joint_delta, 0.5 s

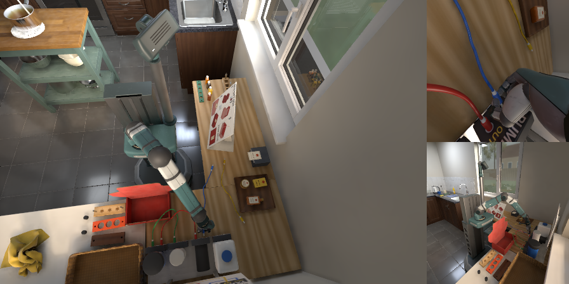R joints -31 53 85 18 -73, 616 303 796, 44 -41 -80, 1 89 -45, 3, tips 18 34 106, 18 58 108, 6 45 63. Torso joints 596. Base. Camera 640 282 2037, -43 12 -89, 15 99 6

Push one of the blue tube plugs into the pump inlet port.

R505513472515496498t500505498i501495497m500500500 B500500500
